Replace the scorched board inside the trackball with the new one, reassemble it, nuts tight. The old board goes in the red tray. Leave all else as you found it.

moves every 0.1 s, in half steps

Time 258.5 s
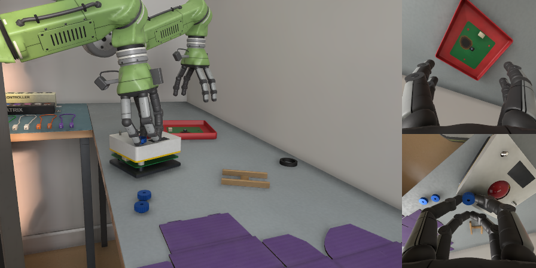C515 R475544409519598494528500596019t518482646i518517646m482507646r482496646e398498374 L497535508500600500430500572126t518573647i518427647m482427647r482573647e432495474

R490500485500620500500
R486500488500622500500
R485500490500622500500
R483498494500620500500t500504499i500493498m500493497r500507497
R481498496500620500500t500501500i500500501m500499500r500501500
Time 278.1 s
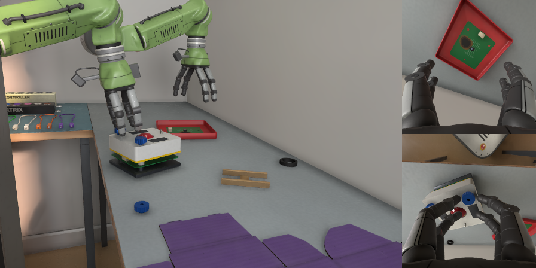C515 R460543427517598511448500585029t518478646i518523646m482521646r482478646e392496371 L497535508500600500430500572126t518573647i518427647m482427647r482573647e432495474

R487500508500380500500
R485500506500380500500
R484498504502378500500t500502500i500498500m500498500r500503500
R484498500502378500500t500504500i500496500m500496500r500505500
R483498496500380500500t500504500i500496500
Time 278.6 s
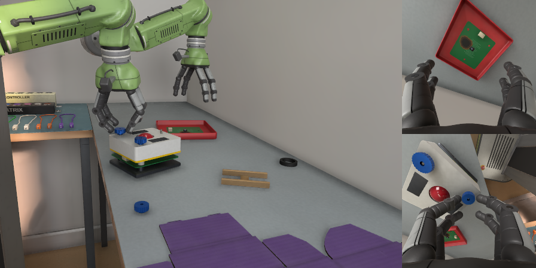C515 R456543429498598521400500491025t518480646i518521646m482520646r482480647e395494372 L497535508500600500430500572126t518573647i518427647m482427647r482573647e432495474

R483500494500380500500t500504500i500496500m500496500r500505500
R485500492500378500500t500499500i500496500m500496500r500505500
R486498488500378500500i500501500r500505500
R490498485500378500500i500501500m500496501r500505500
R494498485500380500500t500501500m500496501r500505500
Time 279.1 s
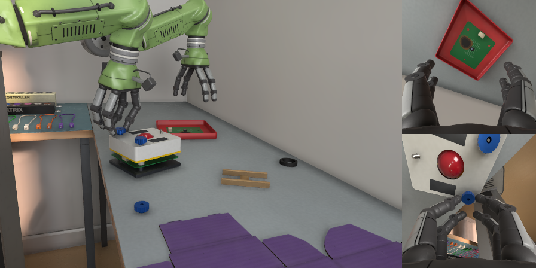C515 R453543426480598507463499407024t518479647i518519647m482515646r482487647e402488377 L497535508500600500430500572126t518573647i518427647m482427647r482573647e432495474

R498500484502380500500m500496500r500505500
R500500484502378500500m500494500r500505500
R502498486500378500500m500494500r500505500
R504498487500378498500m500495500r500504500
R507500489500396500500t500503499i500496499m500497499r500502499
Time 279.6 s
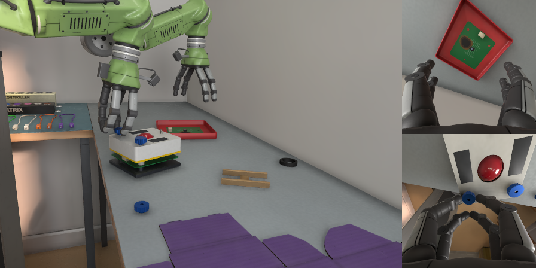C515 R453543422485598486567500426024t518480647i518520647m482508647r482494647e404481381 L497535508500600500430500572126t518573647i518427647m482427647r482573647e432495474

R499500496500478500500t500507498i500490497m500492496r500508496
R493500505502568500500t500511497i500485495m500486493r500514493e504498498 Le500502500
R489502511502612500500t500511496i500484494m500486492r500515492
R492502513500620500500i500484494m500486493
R496500513500620500500m500486493r500514493
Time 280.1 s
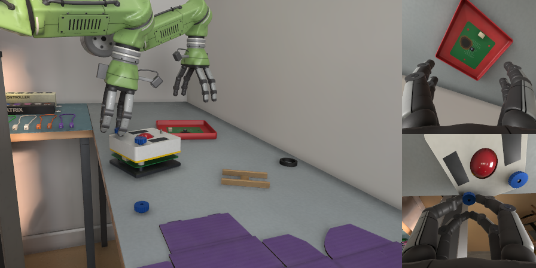C515 R452544424480598495526500403019t518483646i518518646m482506646r482495646e404482380 L497535508500600500430500572126t518573647i518427647m482427647r482573647e432495474

R498500512500622500500
R502500512500622500500
R504500512500620500500
R507500509500620500500
R509500507500622500500
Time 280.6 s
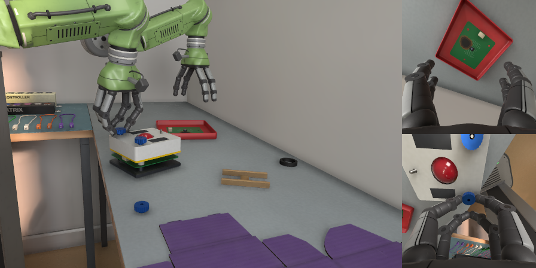C515 R454544428486598515425500433019t518482646i518518646m482506646r482495646e399490375 L497535508500600500430500572126t518573647i518427647m482427647r482573647e432495474

R511500505500622500500
R512500502500622500500
R512500498500622500500
R511500494500622500500
R511500493500620500500
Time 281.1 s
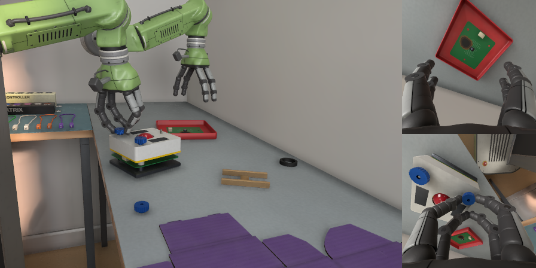C515 R458544429508598519407500538019t518482646i518517646m482506646r482495646e393494371 L497535508500600500430500572126t518573647i518427647m482427647r482573647e432495474

R509500489500620500500
R506500487500620500500
R504500485500622500500
R500500484500622500500
R498500484500622500500
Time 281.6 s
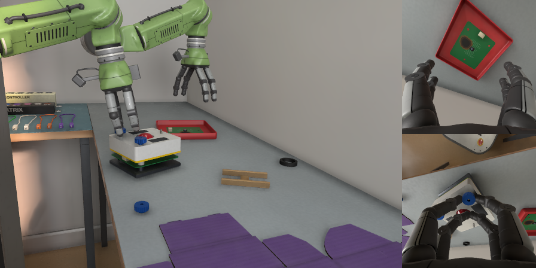C515 R461544425521598501492500600019t518482646i518517646m482506646r482495646e393496372 L497535508500600500430500572126t518573647i518427647m482427647r482573647e432495474

R494500485500622500500
R490500485500620500500
R488498487500620500500
R487498490500620500500t501508497i500489496m500489495r500511495
R485498492500620500500t500503499i500496499m500496499r500504499
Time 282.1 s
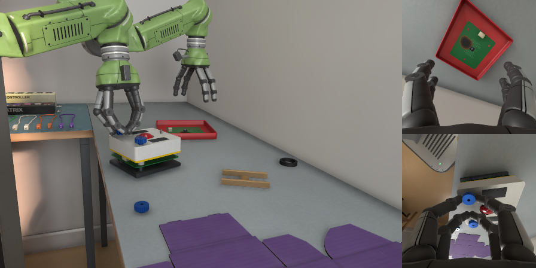C515 R459544421510598482586500551019t518482646i518518646m482506646r482495646e399495378 L497535508500600500430500572126t518573647i518427647m482427647r482573647e432495474

R483496494500612500500t500499500i500501500m500501500r500499500
R488496498500572500500t500498500i500501500m500501500
Rt500498500i500501500m500502500r500498500
Rt500497500i500501500r500498500
Rt500495500i500505500m500507500r500493500
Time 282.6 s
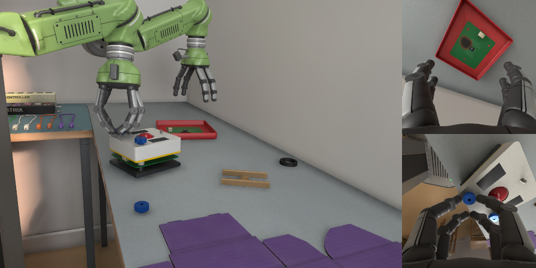C515 R456544421500598479600500500025t518480646i518521647m482509647r482493646e402495381 L497535508500600500430500572126t518573647i518427647m482427647r482573647e432495474

Rt500496500i500505500m500512500r500487500
R500498500500486500500t500499500i500503500m500511500r500487500
R506498501500442500500t500502500i500499500
R510500501500400500500i500497500m500504500
R511500505502382500500
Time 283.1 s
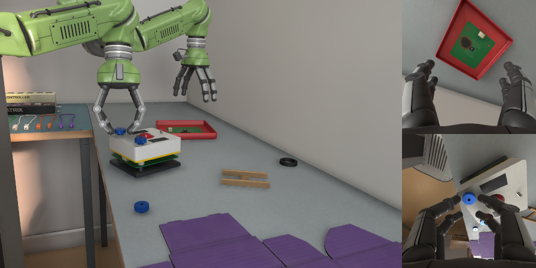C515 R458544421507598481592501538029t518478646i518523647m482521647r482479646e400495379 L497535508500600500430500572126t518573647i518427647m482427647r482573647e432495474

R509498507502380498500
R507498509502380498500
R506500511500380500500
R502500514500380500500
R498498514500380500500
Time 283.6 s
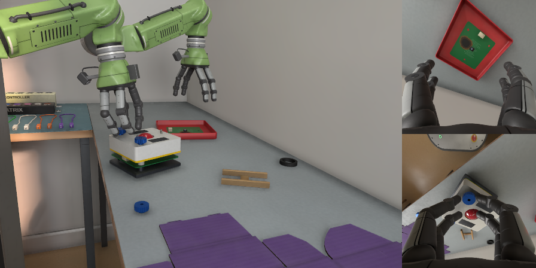C515 R461544425520598499507500600028t518478646i518522647m482522647r482478646e394496373 L497535508500600500430500572126t518573647i518427647m482427647r482573647e432495474

R496498513500380500500
R493498511500380500500
R489500509502380500500
R485500508502378500500
R485498506500378498500
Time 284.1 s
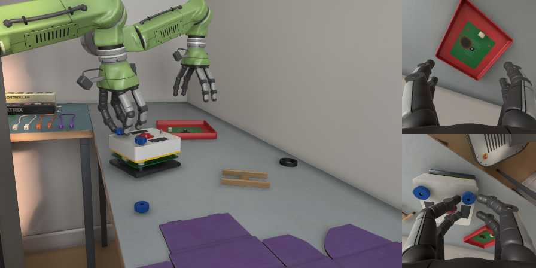C515 R459544429510598518414499551028t518478646i518522647m482522647r482478646e392495371 L497535508500600500430500572126t518573647i518427647m482427647r482573647e432495474

R484498502500380498500t500503500i500496500m500496500r500503500
R484500498500380500500t500504500i500495500m500495500r500504500
R483500496500380500500t500504500i500495500m500495500r500504500
R485498494500378500500t500499500i500494500m500495500r500504500
R485498490500378500500i500499499m500495500r500504500
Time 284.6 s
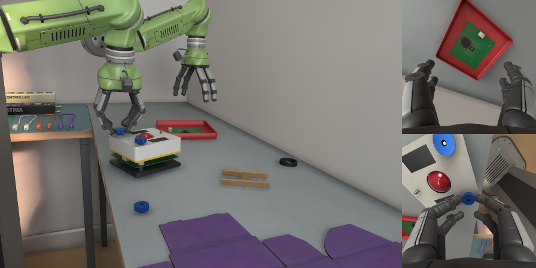C515 R454544428489598517416500446022t518480647i518518647m482517647r482482646e398492374 L497535508500600500430500572126t518573647i518427647m482427647r482573647e432495474

R488498487500378500500i500500499m500495500r500504500
R492498487500380500500m500495500r500504500
R494498487500380500500m500495500r500504500
R496500484500378500500m500495500r500505500
R500500484502378500500m500495500r500505500
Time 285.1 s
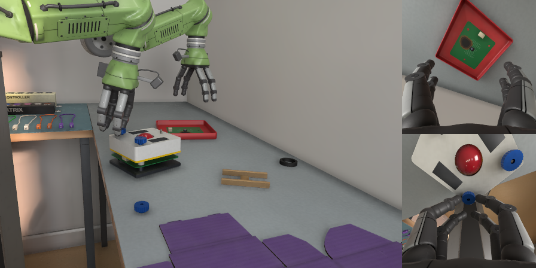C515 R452544425480598497511499401024t518479647i518519647m482509647r482489646e404485379 L497535508500600500430500572126t518573647i518427647m482427647r482573647e432495474

R504498483502378500500m500495500r500505500
R506498487500378500500r500505500
R505500491500410500500i500499500m500498499r500501500
R498500500500498500500t500505499i500493498m500493497r500506497e502484502 Le500502500
R491500507500578500500t500509497i500487495m500487493r500512494
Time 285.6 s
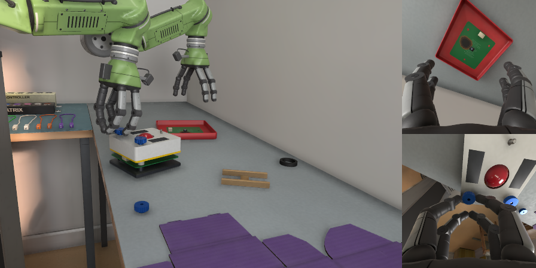C515 R454544422486598484575500434023t518480646i518519647m482506647r482493647e404479381 L497535508500600500430500572126t518573647i518427647m482427647r482573647e432495474

R489502509500614500500t500510497i500483494m500485492r500514493
R491502511500622500500
R496500513500622500500m500485493r500514493
R498500514500620500500t501509497
R502500514500620500500
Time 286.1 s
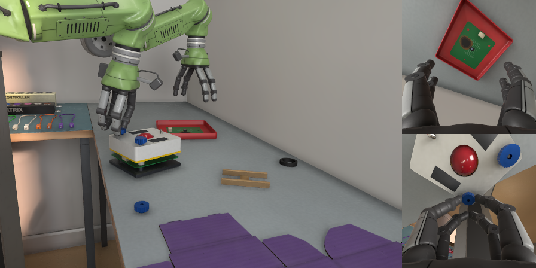C515 R453544426480598505478500403019t518482646i518517646m482504646r482493646e403485378 L497535508500600500430500572126t518573647i518427647m482427647r482573647e432495474

R504500512500622500500
R507500509500620500500
R509500507500620500500
R511500505500622500500
R512500502500622500500
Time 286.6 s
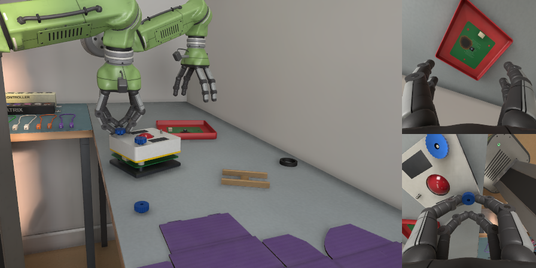C515 R456544429495598520403500476019t519482646i518517646m482504646r482493646e396492373 L497535508500600500430500572126t518573647i518427647m482427647r482573647e432495474

R514500498500622500500
R513500494500622500500
R511500491500622500500
R509500489500620500500
R506500487500620500500
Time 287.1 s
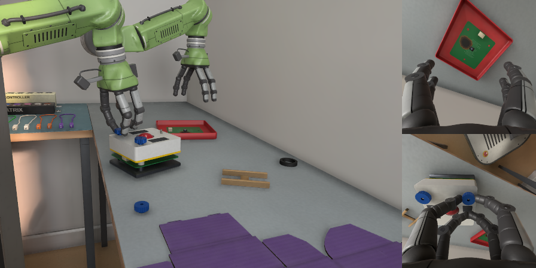C515 R460544428516598513435500576019t519482646i518517646m482504646r482493646e392495370 L497535508500600500430500572126t518573647i518427647m482427647r482573647e432495474

R504500483500622500500
R500500484500622500500
R498500484500620500500
R494500483500620500500
R490500485500622500500
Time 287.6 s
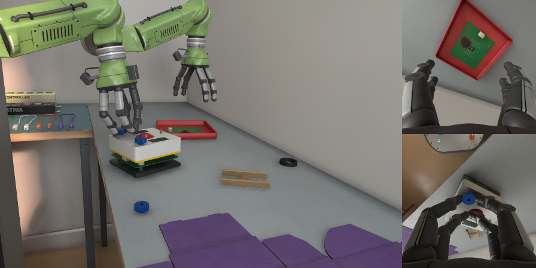C515 R461544423519598492539500592019t519483646i518518646m482504646r482493646e395496374 L497535508500600500430500572126t518573647i518427647m482427647r482573647e432495474

R488500487500622500500
R487500490500620500500t500506498i501490497m500490496r500509496
R485498492500620500500t500501499i500498499m500498499r500502499
R487496496500590500500t500499500i500501500m500501500r500499500
R498498498500502500500t500499500i500501500m500501500r500499500
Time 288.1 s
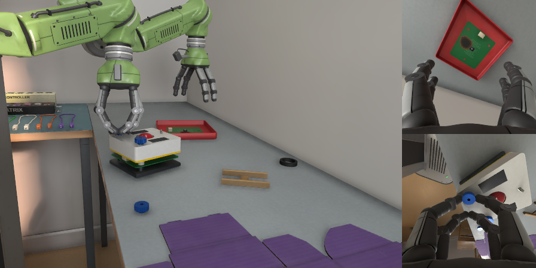C515 R457544421503598480599500513022t519481646i518519647m482505647r482492646e401495380 L497535508500600500430500572126t518573647i518427647m482427647r482573647e432495474

R506498501500420500500t500498500i500502500m500502500r500498500
R511498505500384500500t500498500i500502500m500502500r500498500
R509498507500380500500t500495500i500506500m500508500r500492500
R507498511502380500500i500505500m500513500r500488500
R506498513502380500500t500499500i500502500m500513500
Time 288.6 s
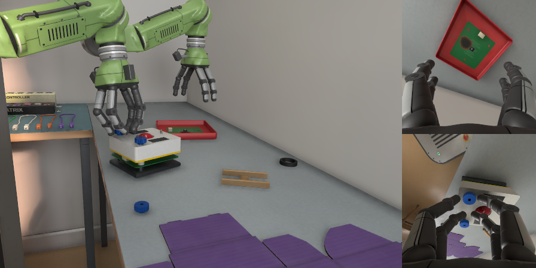C515 R460544423517598490549500587032t519476646i518524647m482513647r482485646e396496375 L497535508500600500430500572126t518573647i518427647m482427647r482573647e432495474

R502500514500380498500t500502500i500498500
R498500512500380498500
R496498513502380500500
R491498511502380500500i500499500r500499500
R489500509500380500500
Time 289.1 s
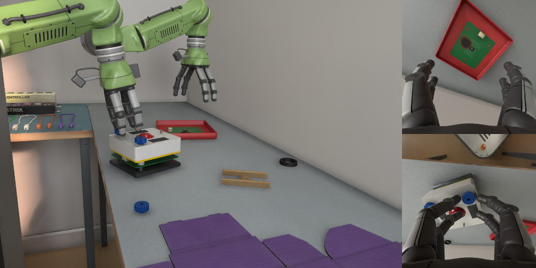C515 R460544427517598512444500583028t519478646i518522647m482522647r482478646e392496371 L497535508500600500430500572126t518573647i518427647m482427647r482573647e432495474

R487500508500378500500
R485498506500380500500
R484498502500380500500
R484500498500378500500
R483498496502378500500
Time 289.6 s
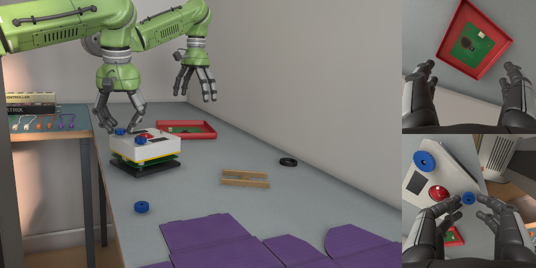C515 R456544429497598520401499487028t519478646i518522647m482522647r482478646e395493373 L497535508500600500430500572126t518573647i518427647m482427647r482573647e432495474

R485498494502380500500
R487498492500380498500t500503500i500496500m500496500r500503500
R488498487500378498500t500504500i500495500m500495500r500505500
R490498485500378500500t500504500i500495500m500495500
R492500485500378500500t500499500i500494500m500495500r500505500
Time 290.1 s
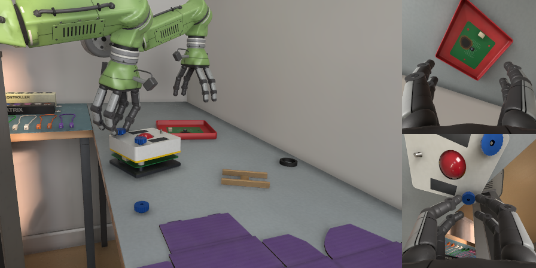C515 R453543426481598507467500406022t519481647i518519647m482518647r482482646e402488377 L497535508500600500430500572126t518573647i518427647m482427647r482573647e432495474

R496500484500378500500i500499500m500495500r500505500
R500500484500380500500m500495500r500505500
R504498485500380500500m500495500r500505500
R506498487500378500500m500494500r500505500
R507498491500394500500i500499499m500494500r500505500
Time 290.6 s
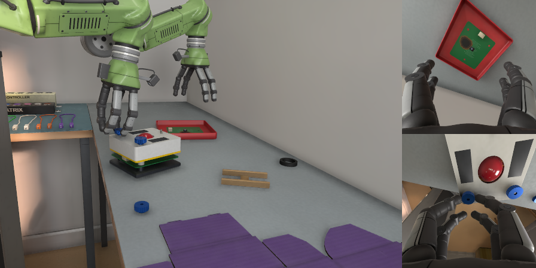C515 R454544422485598485570500428024t519479646i518519647m482510647r482489647e404481381 L497535508500600500430500572126t518573647i518427647m482427647r482573647e432495474

R503500496500438500500m500494500r500505500
Rr500505500
R498500498t500501500i500496499m500497499r500502499
Rt500505499i500490497m500492496r500507496
Rt500509497i500485494m500487492r500512493
R494498501500518500500i500486495m500488493
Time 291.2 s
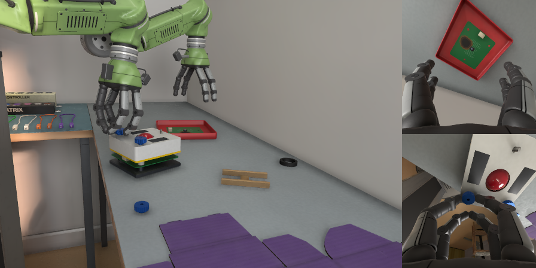C515 R455544421490598482587500450020t519481646i518517646m482505646r482493646e404480381 L497535508500600500430500572126t518573647i518427647m482427647r482573647e432495474

R490500503502562500500t500508497i500486495m500487494r500512495
R489500507502602500500i500485495m500487494r500513495e505502495 Le500502500
R489500511500618500500t500509497i500484494m500486493r500514494
R492500513500620500500
R496500515500622500500
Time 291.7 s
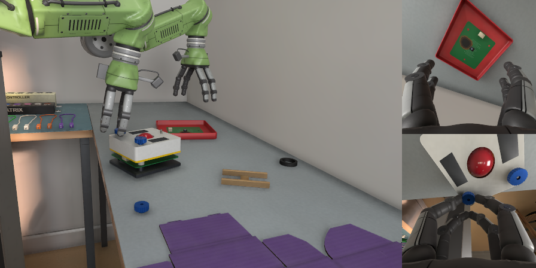C515 R453544424480598496520500402019t519482646i518517646m482505646r482494646e404482380 L497535508500600500430500571126t518573647i518427647m482427647r482573647e432495474

R500500514500622500500
R502500514500620500500
R506500511500620500500
R509500511500622500500
R511500509500620500500
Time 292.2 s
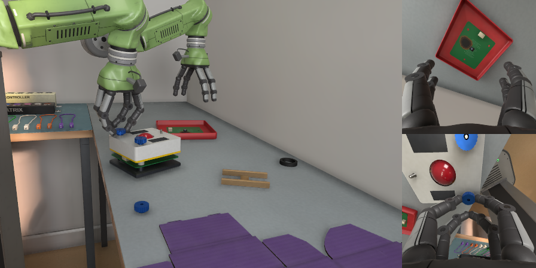C515 R454544428487598516421500439019t519482646i518517646m482505646r482494646e399490375 L497535508500600500430500572126t518573647i518427647m482427647r482573647e432495474

R511500505500620500500
R512500500500622500500
R514500498500622500500
R513500494500622500500
R511500491500620500500
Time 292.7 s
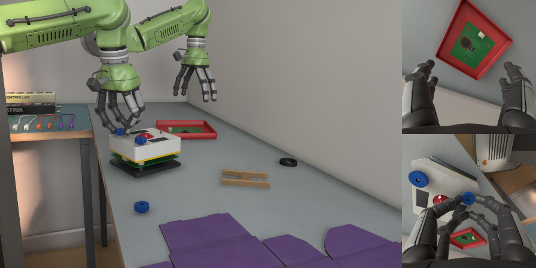C515 R458544429509598519410500543019t519482646i518517646m482505646r482494646e393494371 L497535508500600500430500572126t518573647i518427647m482427647r482573647e432495474

R509500489500622500500
R506500487500622500500
R504500485500620500500
R500500484500620500500
R496500482500622500500
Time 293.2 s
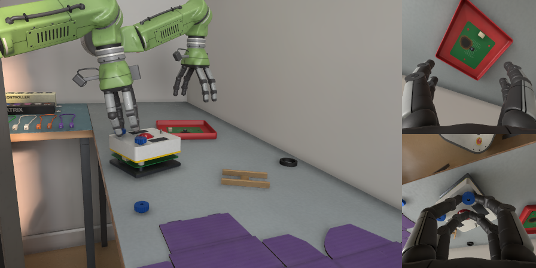C515 R461544425520598500498500600019t519482646i518517646m482505646r482494646e393496372 L497535508500600500430500572126t518573647i518427647m482427647r482573647e432495474

R494500483500622500500
R490500485500620500500
R488500487500620500500
R485498490500620500500t500505498i500490497m500491496r500508496
R483498492500620500500t500501500i500498500m500498500r500502500
